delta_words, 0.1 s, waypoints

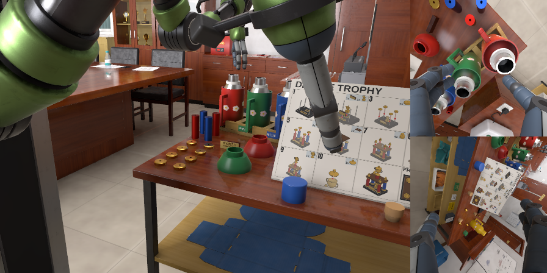R 114 48 349, 41 60 69, -14 -70 70, 126, tips 0 -75 146, 12 74 147, -12 74 147. L 131 131 1284, 9 100 0, -13 2 99, 78, tips 0 48 145, 12 -47 147, -12 -47 147. Base. Camera 405, 0 32 95, 100 -1 0

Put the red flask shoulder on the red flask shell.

R up 1 away 1 tipaway 0 L right 20 down 30 near 70 tipnear 1 cw 9 tipleft 5 close 1t500500500i500499499m500500500 B500500500
